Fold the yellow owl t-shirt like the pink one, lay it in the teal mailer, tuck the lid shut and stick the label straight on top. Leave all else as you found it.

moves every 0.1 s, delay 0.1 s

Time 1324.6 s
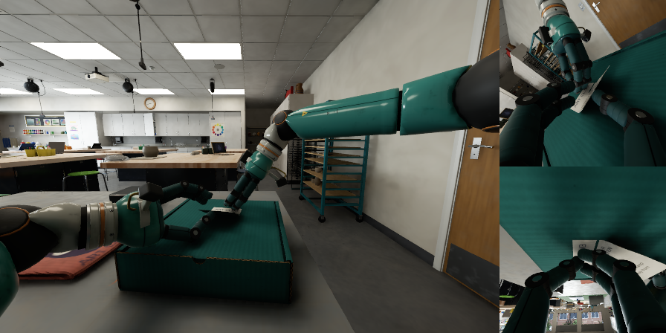C508 R489536352442582500500500400000t500493645i512502644m488503646e574486298 L477533332569513571542573446022t500521645i512482647m488482646e449556224 E497508

R500498501
R494495501 Lt500498500
R487493501
R480495501
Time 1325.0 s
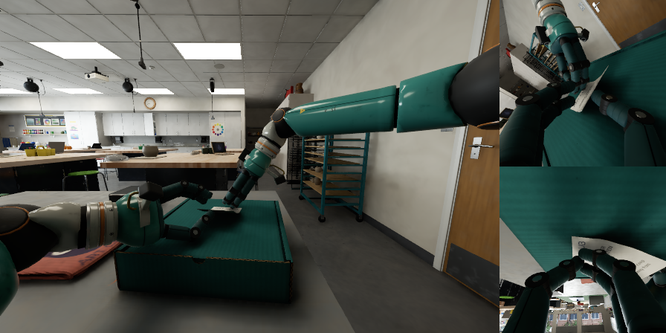C508 R487535352443582500500500400000t500494645i512503646m488503646e573485298 L477532332569513571542573446020t500520645i512482647m488482646e449556224 E497508

R478499502 L500500500t500500501
R483502502
R489505501
R495507500500500500500
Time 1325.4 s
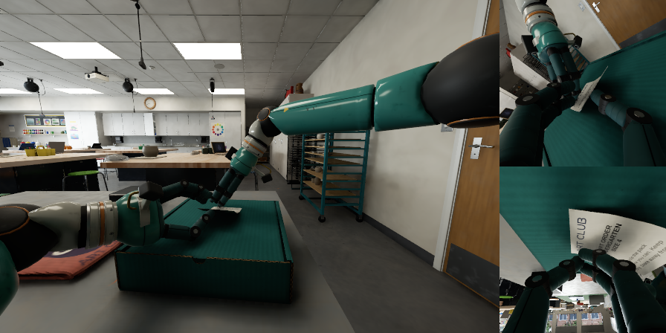C508 R479535353443582500500500400000t500494645i512503646m488503646e564484299 L477532332569513571542573446020t500519646i512482647m488482646e449556224 E497508

R499507500
R501506500
R501507500
hold
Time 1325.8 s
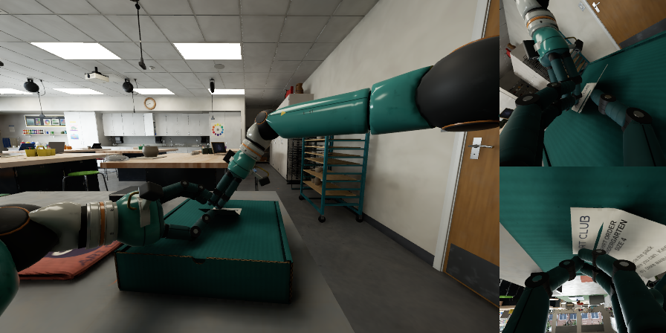C508 R478536353442582500500500400000t500494645i512502645m488503646e563485299 L477532332569512571542574446020t500520646i512482647m488482646e449556224 E497508

Lt500501499
hold
hold
hold
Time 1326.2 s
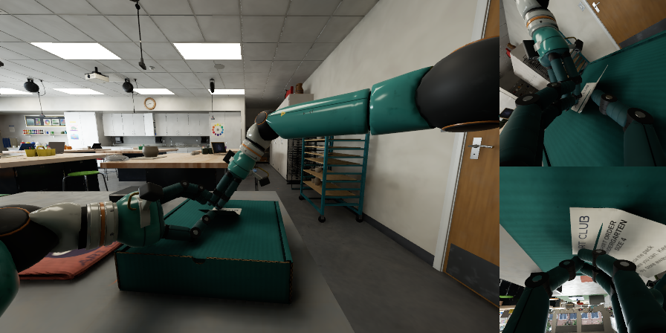C508 R478536353442582500500500400000t500494645i512502645m488503646e563485299 L477533332569512571542573446021t500520645i512482647m488482646e449556224 E497508

Lt500499500
hold
hold
L499500502t500509500i500491499m500490500
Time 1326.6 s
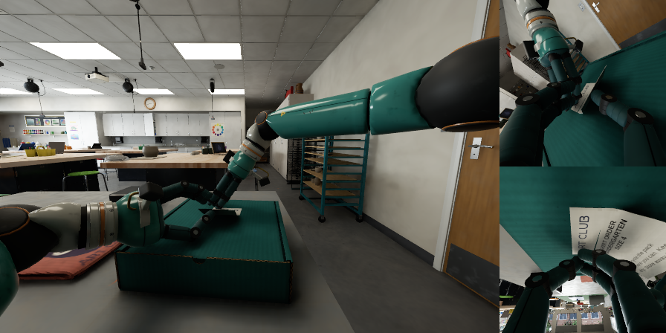C508 R478536353442582500500500400000t500494645i512502645m488503646e563485299 L477532332569512571542573446020t500520645i512482647m488482646e449556224 E497508

L499499502t500517500i500482499m500482500
L499499502t500519500i500480500m500480500
L498499503
L498499503
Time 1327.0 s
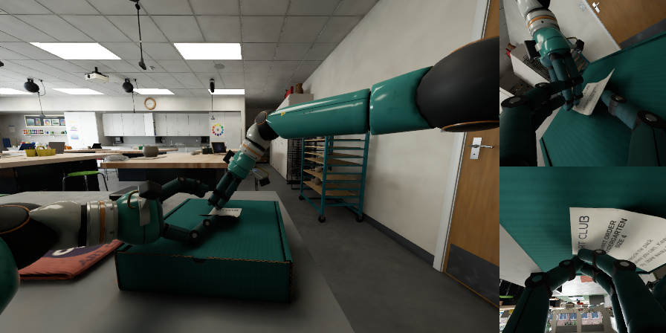C508 R478536353442582500500500400000t500494645i512502645m488503646e563485299 L477532333569512571542574446053t500536645i512466647m488466647e449556224 E497508

L499499502
L499499502
L499499503
L499499503
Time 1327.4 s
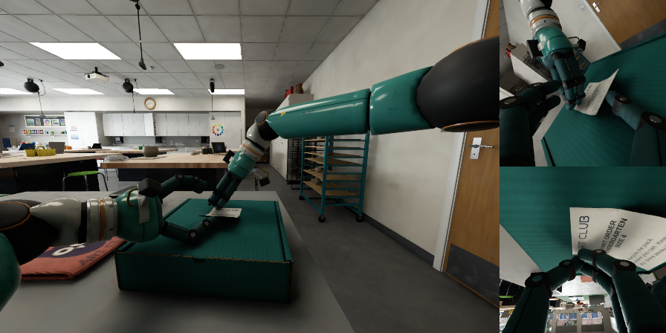C508 R478536353442582500500500400000t500494645i512502645m488503646e563485299 L476531333569512571542574446061t500540645i512461647m488461646e449556225 E497508

L498499502
L498499502
L499499503
L499499503
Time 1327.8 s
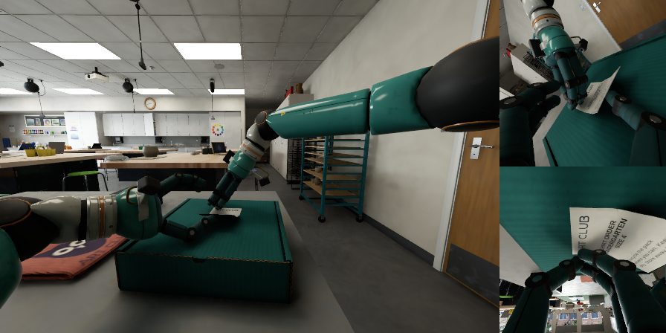C508 R478536353442582500500500400000t500494645i512502645m488503646e563485299 L476531334569512571542573446061t500540645i512461647m488461646e448556226 E497508

Le507498503
L498500502e511498504
L499499502e509498504
L499500502e505499502
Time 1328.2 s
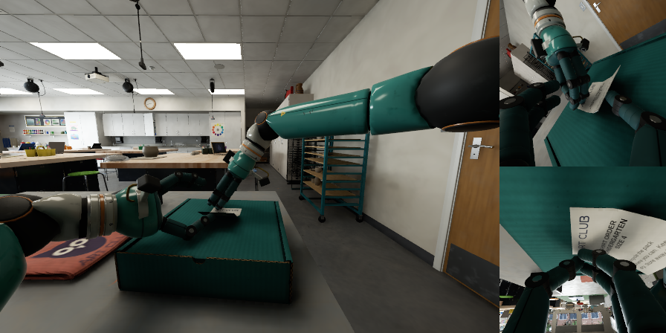C508 R478536353442582500500500400000t500494645i512502645m488503646e563485299 L475530335569512571542573446061t500540645i512461647m488461646e451555228 E497508

hold
hold
hold
R501502501 L500500501t500508500i500492500m500492500
R501498500 L499499502t500517500i500483500m500483500
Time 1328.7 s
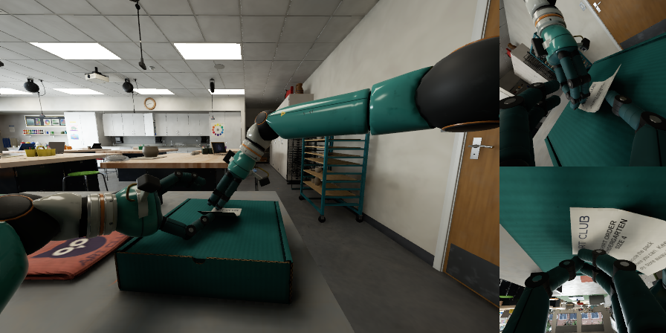C508 R478536353442582500500500400000t500494645i512502645m488503646e563485299 L475530335569512571542573446062t500540645i512461647m488461646e452555228 E497508

R503495498 L499498503t500519500i500480500m500480500
R504492496 L499498502t500515500
R507493493 L499499501
R510495490 L498500501t500503500
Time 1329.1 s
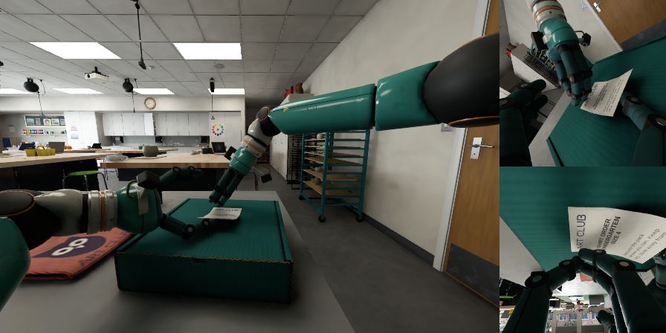C508 R479534352443582500500500400000t500494645i512503646m488503646e565484299 L475529336569512571542574446101t500560645i512442647m488442647e451555229 E497508

R513498489 L498500502
R514499488 L499499502
R513501488 L499499501
R511502490 L499499501
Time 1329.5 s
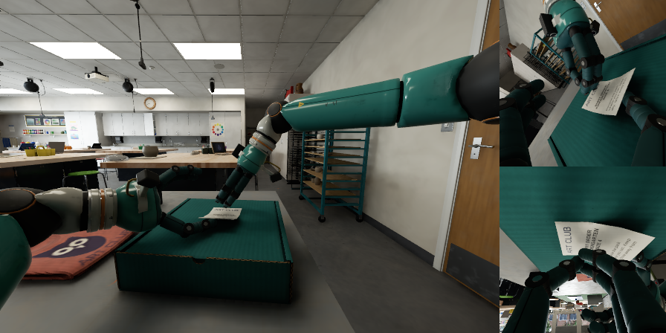C508 R486533346443582500500500400000t500494645i512503646m488503646e576483297 L474529337569512571542573446103t500561646i512440647m488440647e451555230 E497508

R507504492 L498499502
R504504494 L498499502
R502505497 L499499502
R500506499 L499499501
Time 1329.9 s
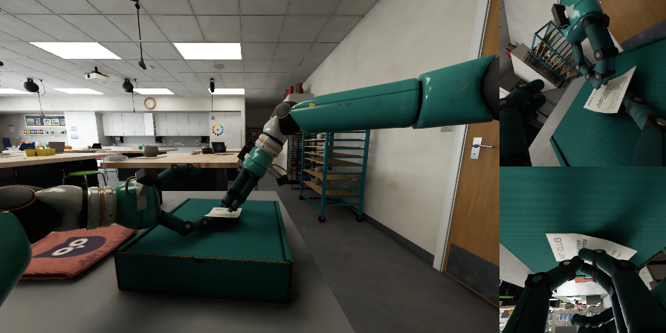C508 R488534344443582500500500400000t500494645i512503646m488503646e580484297 L473528337569512571542573446103t500561645i512440647m488440647e450554231 E497508

R499507499 L499499501
R500507499 L499499502
R500507500
R500506500
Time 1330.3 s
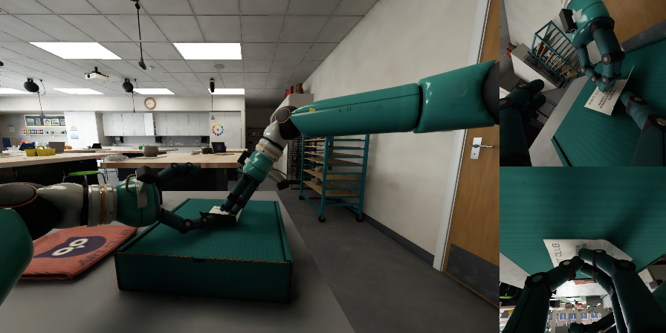C508 R488536344442582500500500400000t500494645i512502645m488503646e580485296 L473528338569512571542574447103t500561645i512440647m488440647e450554232 E497508

R501506500
R501506501
R501506501
R501505501
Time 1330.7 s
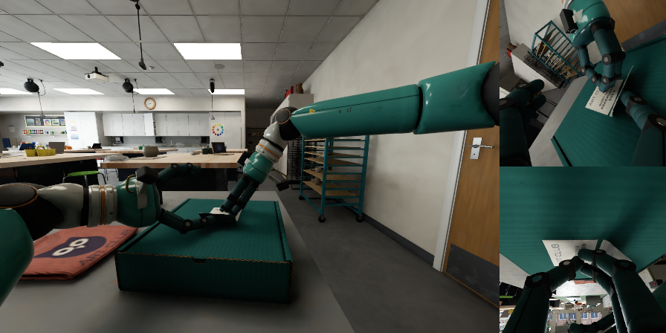C508 R488537344442582500500500400000t500494645i512502645m488503646e580485296 L473528338569512571542574446103t500561645i512440647m488440647e450554232 E497508

R501502501
R500497501
R494494501
R487491501
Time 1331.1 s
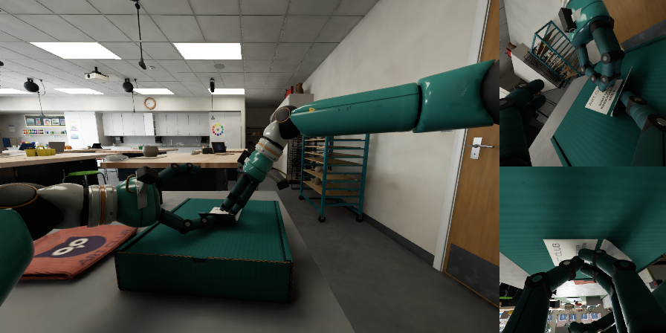C508 R488536344443582500500500400000t500494645i512503646m488503646e580485296 L473528338569513571542573446103t500561645i512440647m488440647e450554232 E497508

R482494500
R481498500
R485504500
R490506501
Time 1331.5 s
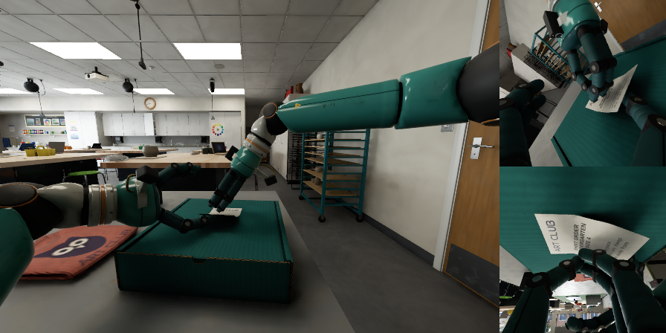C508 R480534344443582500500500400000t500494645i512503646m488503646e574484298 L473528338569512571542574446103t500561645i512440647m488440647e450554232 E497508

R495507501
R499507500
R501507500
R501506500
